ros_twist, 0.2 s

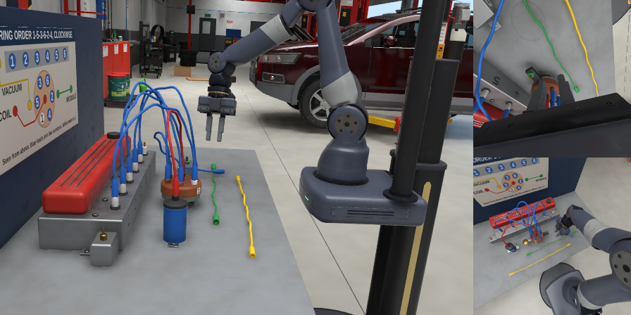R 445 -65 988, 6 28 -96, -98 21 0, 23. Base. Camera 456 1227 1293, -6 -96 -27, -100 5 6

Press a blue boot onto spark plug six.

twist: {linear: {x: -0.030, y: -0.145, z: -0.069}, angular: {x: -0.74, y: 0.23, z: -0.54}}
gripper: {position: 0.023}
cmd_vel: {linear: {x: 0.000, y: 0.000}, angular: {z: 0.00}}
